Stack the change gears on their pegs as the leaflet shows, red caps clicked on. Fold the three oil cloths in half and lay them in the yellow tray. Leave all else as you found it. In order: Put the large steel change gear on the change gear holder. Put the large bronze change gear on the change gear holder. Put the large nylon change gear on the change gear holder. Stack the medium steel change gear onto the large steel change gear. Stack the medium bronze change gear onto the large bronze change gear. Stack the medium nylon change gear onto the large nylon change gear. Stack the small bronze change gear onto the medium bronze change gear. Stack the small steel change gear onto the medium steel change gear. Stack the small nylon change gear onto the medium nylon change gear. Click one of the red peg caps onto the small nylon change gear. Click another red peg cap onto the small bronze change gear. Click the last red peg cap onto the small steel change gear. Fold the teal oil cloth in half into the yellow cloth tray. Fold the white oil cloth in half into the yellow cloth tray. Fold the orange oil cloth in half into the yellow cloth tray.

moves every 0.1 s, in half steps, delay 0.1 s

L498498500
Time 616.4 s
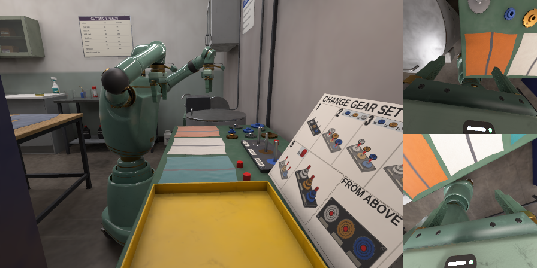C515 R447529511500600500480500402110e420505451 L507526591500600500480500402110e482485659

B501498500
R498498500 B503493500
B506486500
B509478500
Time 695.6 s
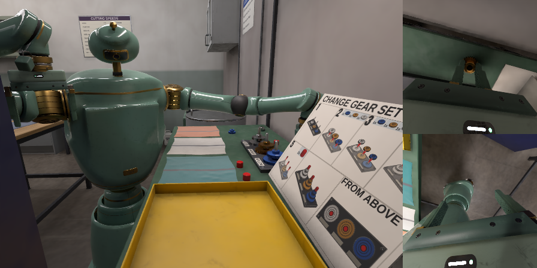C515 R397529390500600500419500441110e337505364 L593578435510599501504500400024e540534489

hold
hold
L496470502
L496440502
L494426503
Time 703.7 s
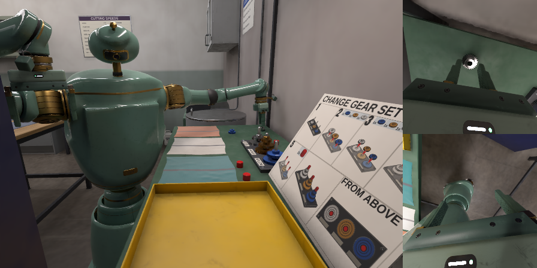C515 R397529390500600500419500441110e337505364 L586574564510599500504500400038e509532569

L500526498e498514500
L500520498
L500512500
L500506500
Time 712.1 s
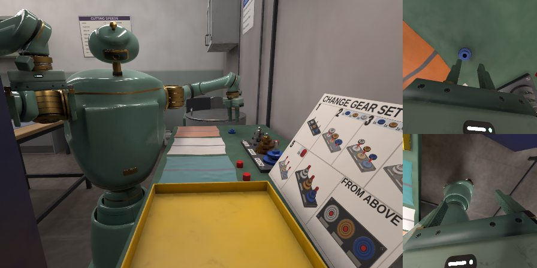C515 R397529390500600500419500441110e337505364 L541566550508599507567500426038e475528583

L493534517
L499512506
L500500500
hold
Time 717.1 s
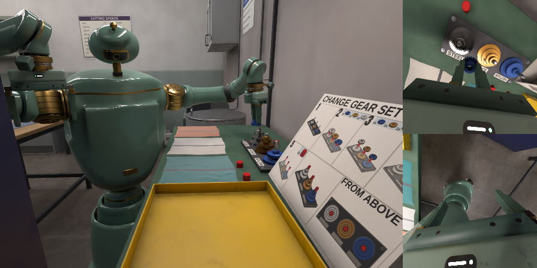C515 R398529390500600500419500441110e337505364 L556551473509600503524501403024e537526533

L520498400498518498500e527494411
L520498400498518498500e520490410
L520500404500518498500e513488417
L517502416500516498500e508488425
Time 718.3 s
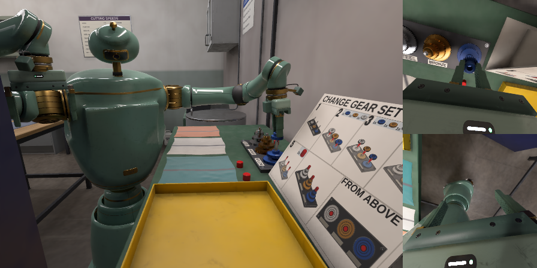C515 R397529390500600500419500441110e337505364 L563553435511599500504500400024e542523502

L500500502
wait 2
L498504500
L498508500
L498510500
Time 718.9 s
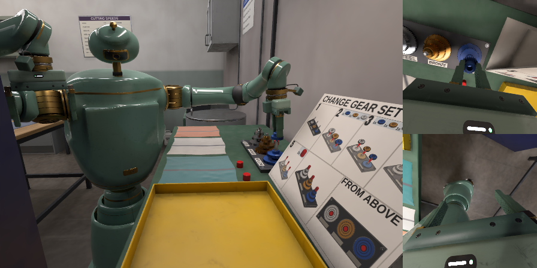C515 R397529390500600500419500441110e337505364 L563554435511599500504500400024e542524502

L498510502
L500510502
L500510500
L500514502
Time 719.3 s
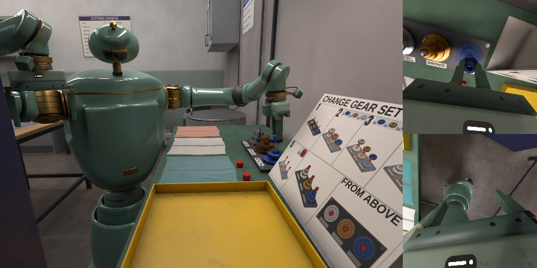C515 R397529390500600500419500441110e337505364 L563556435510599500504500400024e542525502

L500512502
hold
hold
hold
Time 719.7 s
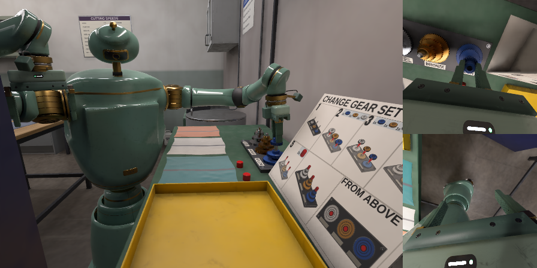C515 R397529390500600500419500441110e337505364 L563558435510599500504500400024e542526503

L500516502
L500532502
L500530502
L500518502
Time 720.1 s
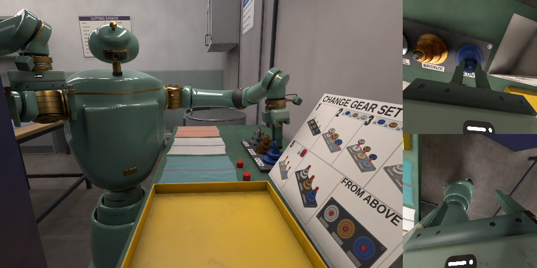C515 R397529390500600500419500441110e337505364 L563563435510599500504500400024e542529503

hold
L498502502
hold
hold
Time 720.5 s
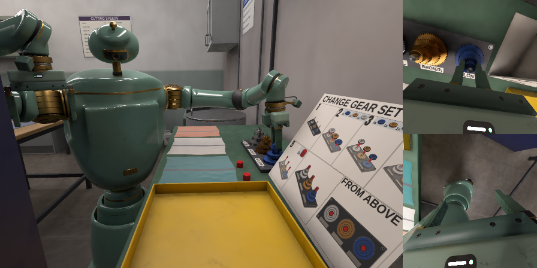C515 R397529390500600500419500441110e337505364 L563564435511599500504499400024e542529504

L500502502502500500518
L500500502
hold
hold
hold
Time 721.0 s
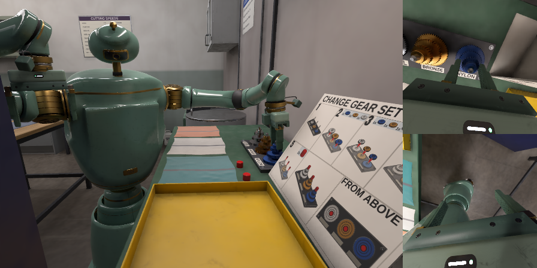C515 R397529390500600500419500441110e337505364 L563564435511599501504500400042e542529503

hold
hold
L498468500
L496438496500502500500
L478440482500508502500
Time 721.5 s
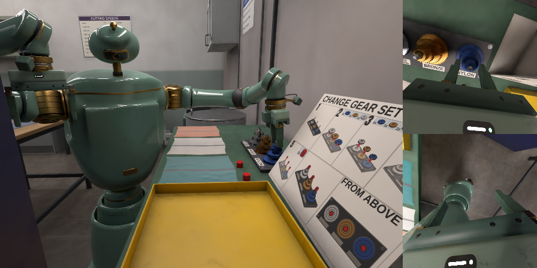C515 R398529390500600500419500441110e337505364 L563558435511599501503500400042e542525502

L457462464501516506500
L439484447501524508500
L428500438501528510500
L424510436501530510500
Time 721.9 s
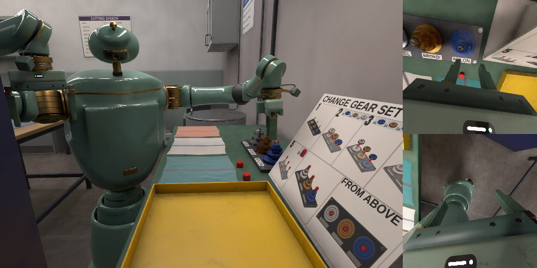C515 R397529390500600500419500441110e337505364 L551553424505600500487501401042e541522493

L428514438501530508500
L437526447501524508500
L450538458501516506500
L463546471
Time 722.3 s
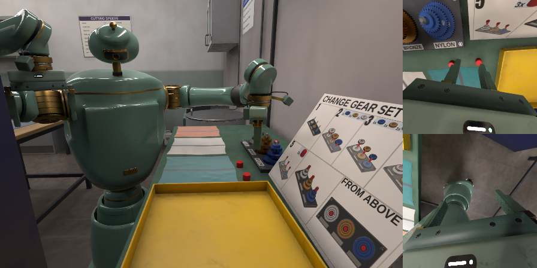C515 R397529390500600500419500441110e337505364 L538559413500600501470501405042e539525483

L474550478
L478554482
L481552484
L487536491
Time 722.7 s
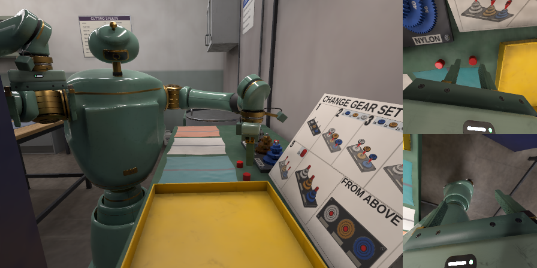C515 R397529390500600500419500441110e337505364 L533570409500600501470500405042e537531479

L496514498
hold
L500500502
hold
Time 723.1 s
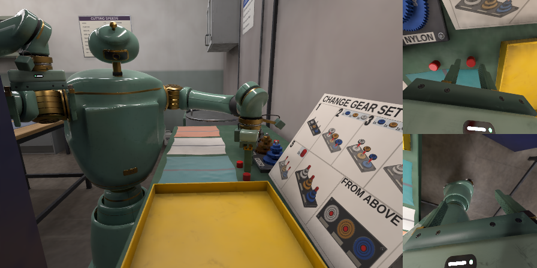C515 R397529390500600500419500441110e337505364 L532572408500600500470500405042e537533479

hold
hold
hold
L498498500
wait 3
L496512500
L494526499
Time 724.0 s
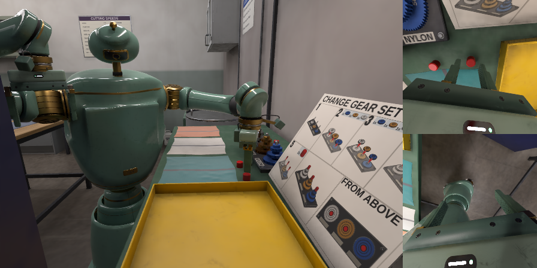C515 R397529390500600500419500441110e337505364 L532572408500600500470500405042e537533479

L494532499e496528498
L496528498
L498520498
L500514500
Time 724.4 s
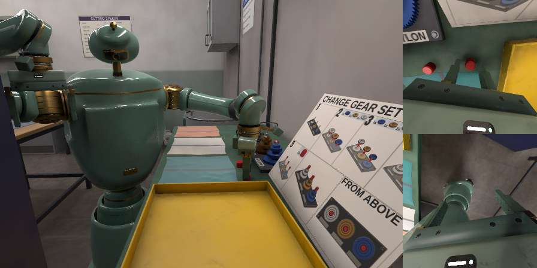C515 R397529390500600500419500441110e337505364 L531579408500600500470500405042e536538479

hold
hold
hold
L500500500500500500472
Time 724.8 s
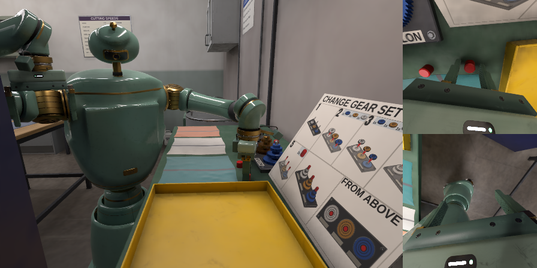C515 R397529390500600500419500441110e337505364 L531580408500600500470500405042e536539479

hold
hold
L498498502
hold
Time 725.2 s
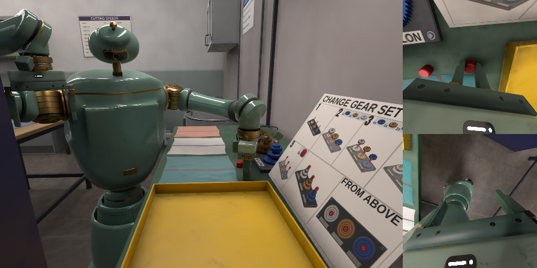C515 R397529390500600500419500441110e337505364 L531580407500600500470500405023e536539479

hold
hold
L502470502
L502440504
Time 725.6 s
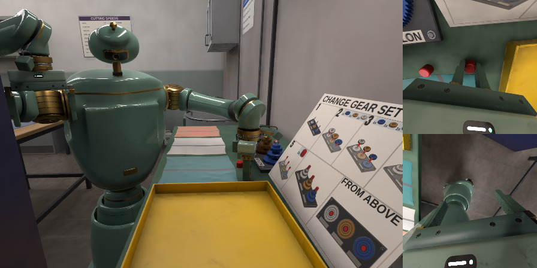C515 R398529390500600500419500441110e337505364 L531578408500600500470500405023e536537479

L502424504
L502426504
L506428505
L511432511
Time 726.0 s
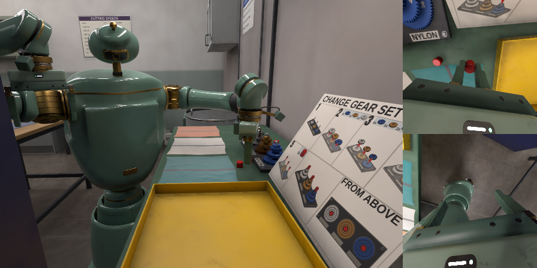C515 R397529390500600500419500441110e337505364 L532563409500600500470500405023e537526479

L524438522500492500500
L539448537500484500500e509472529
L559468553500478500500
L572488564500472500500
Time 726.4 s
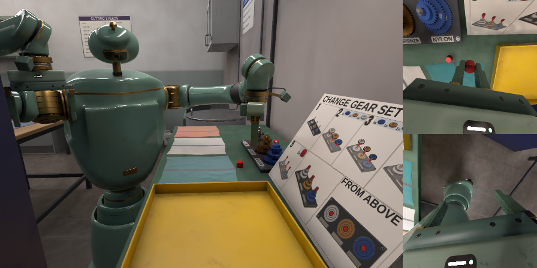C515 R397529390500600500419500441110e337505364 L540552416500600500479500402023e539520485

L578496568500468500500
L574498568500470500500
L561502557500476500500
L550508546502484498500
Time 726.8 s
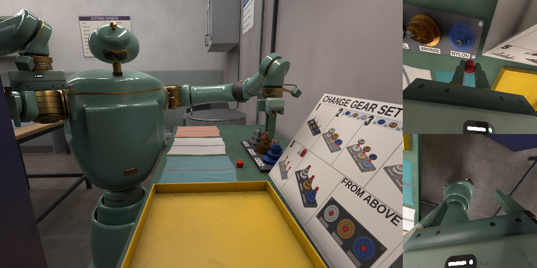C515 R397529390500600500419500441110e337505364 L556552429499600499500499400023e541519498

L541514537502492498500
L531516529e503518516
L517510517
L504506506
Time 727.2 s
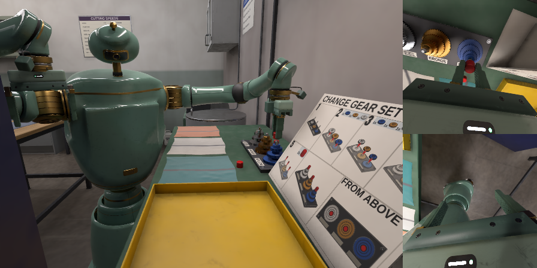C515 R398529390500600500419500441110e337505364 L563555435500600500504500400023e542522502

hold
hold
hold
L498502500
L498504498
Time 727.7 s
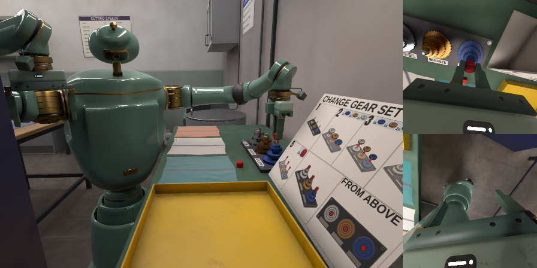C515 R397529390500600500419500441110e337505364 L563555435500600500504500400023e542522502

L498506498
L498506500
L498506500
L498506500
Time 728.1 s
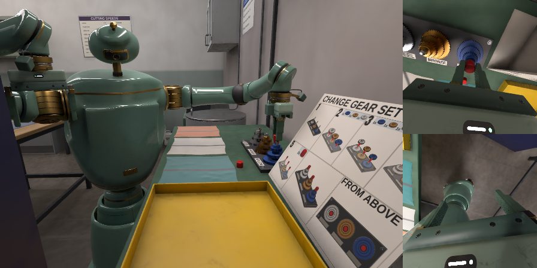C515 R397529390500600500419500441110e337505364 L562557435500600500504500400023e542523502

L498506500
L498506502
L498504502
hold
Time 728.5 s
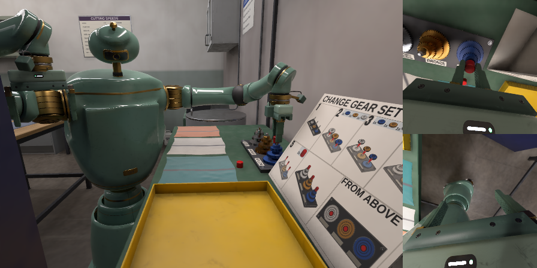C515 R398529390500600500419500441110e337505364 L562558435501600500504500400023e542524502

hold
L498502500
L498506500
L498508502
L498508502
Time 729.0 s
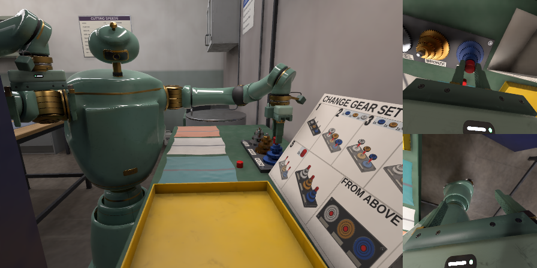C515 R397529390500600500419500441110e337505364 L562559435501600500504500400023e542524502

L498512502
L498516502
L498516502
L498520502
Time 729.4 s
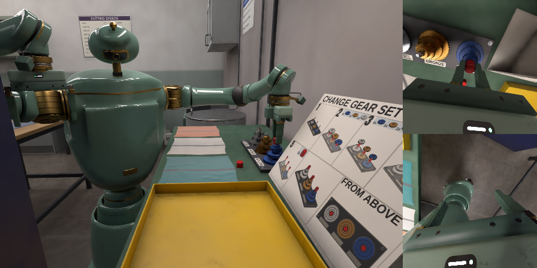C515 R397529390500600500419500441110e337505364 L563559435501600499504499400023e542525502

hold
hold
hold
L498516502
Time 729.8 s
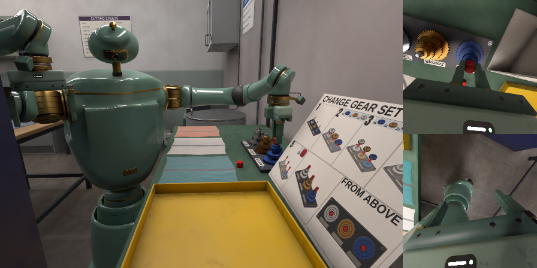C515 R397529390500600500419500441110e337505364 L563559435501600499504499400023e542525502

L498510502
L498506502
L498502502
L498500502
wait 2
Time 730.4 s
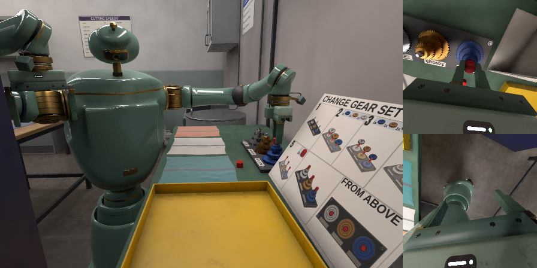C515 R397529390500600500419500441110e337505364 L563559435501600499504499400023e542525502

L498500502502500502509
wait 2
L498498502
L498496502
L498492502
L498490502
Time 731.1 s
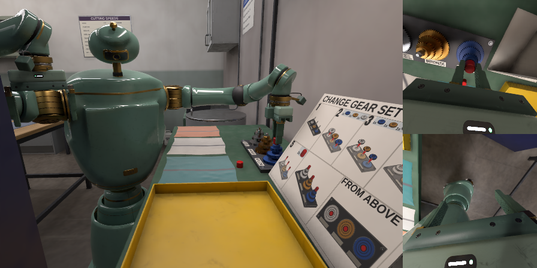C515 R398529390500600500419500441110e337505364 L562559435500600500504500400024e542524502

L498488502
L498490502
hold
hold
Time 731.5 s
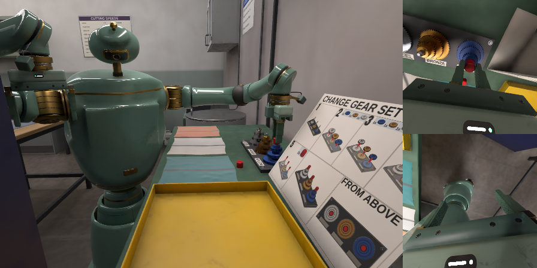C515 R398529390500600500419500441110e337505364 L562558435500600500504500400024e542524502

hold
L500494502500500500519
hold
hold
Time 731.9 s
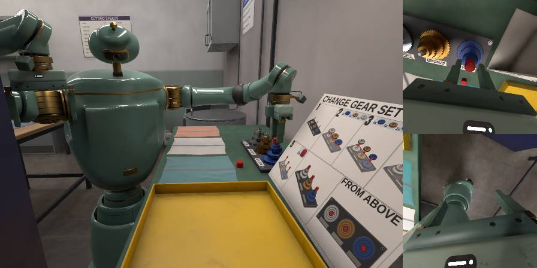C515 R397529390500600500419500441110e337505364 L563557435500600500504500400043e542523502

L498502500
hold
hold
hold
L492470501500502500500
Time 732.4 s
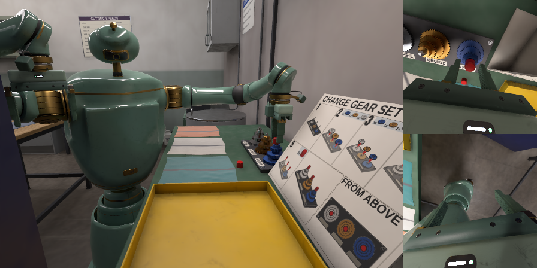C515 R397529390500600500419500441110e337505364 L562558435500600500504500400043e542523502

L478446500500504500500
L448460496500510500500
L419494495500518500500
L407516496500522500500
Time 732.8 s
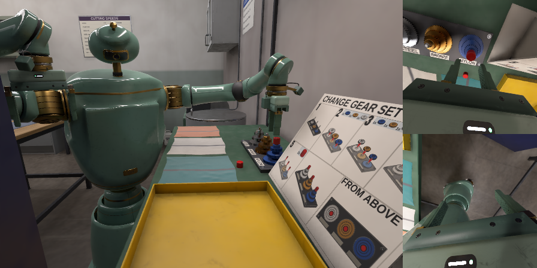C515 R397529390500600500419500441110e337505364 L555551434500600500499500400043e542519503

L409526496500520500500
L427536496500512502500e502524498
L448544496500506502500
L464552497
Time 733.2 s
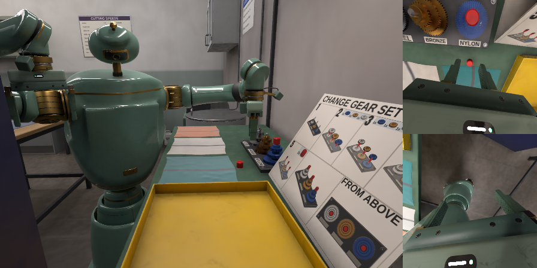C515 R397529390500600500419500441110e337506364 L538557433501600500487500401043e542523503

L470554499
L474556500
L478552502
L486534501
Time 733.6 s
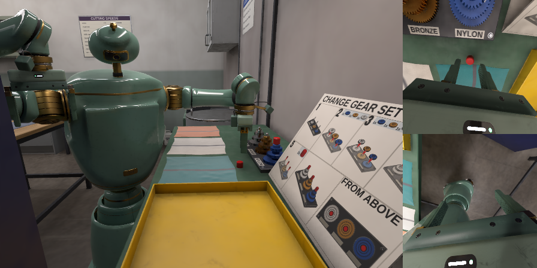C515 R397529390500600500419500441110e337506364 L532569433500600500486500401043e542529504

L494514501
hold
hold
L500514500
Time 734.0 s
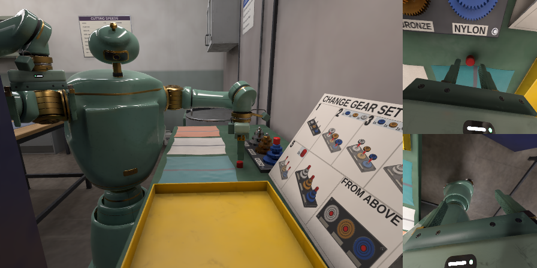C515 R397529390500600500419500441110e337506364 L530572433500600500486500401043e542530504

L498530500
L498538500
L498534500
L498524500
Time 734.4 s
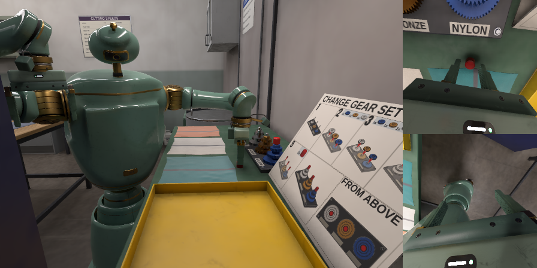C515 R397529390500600500419500441110e337506364 L530579433500600500486500401043e542534504

L498516500
L500508500
hold
hold
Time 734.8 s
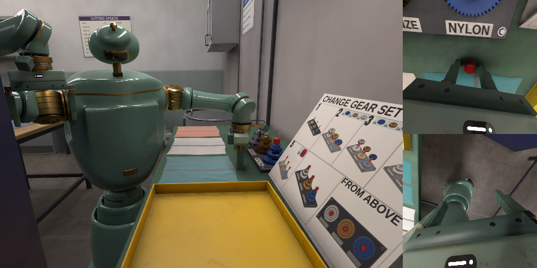C515 R397529390500600500419500441110e337506364 L530582433500600500486500401043e541535504

L500500500500500500472
hold
hold
hold
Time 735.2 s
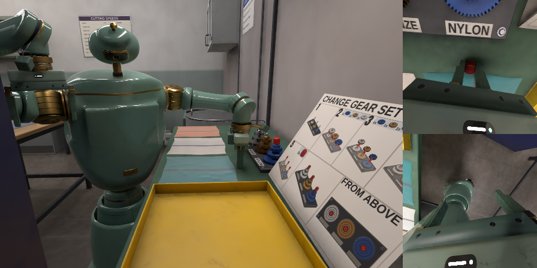C515 R397529390500600500419500441110e337506364 L530582433500600500486500401023e541535504

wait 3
L500470502
L502438504
L502422504
L503424506
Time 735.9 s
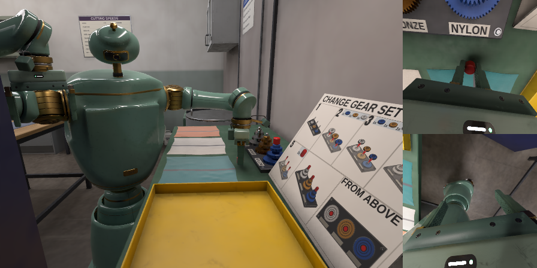C515 R397529390500600500419500441110e337506364 L530573433500600500486500401023e542529504

L504426506
L509428509500498500500
L522432520500496500500
L539442537500494500500
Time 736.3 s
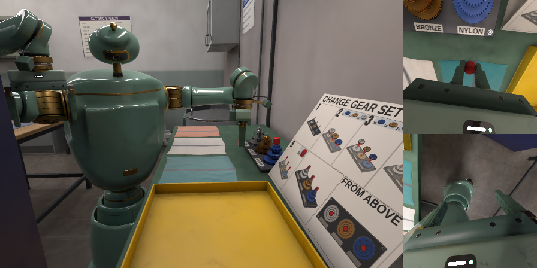C515 R397529390500600500419500441110e337506364 L532558435500600500487500401023e542521506

L557464555500490500500
L570484568502486500500
L577496574502484500500
L576500572500484500500
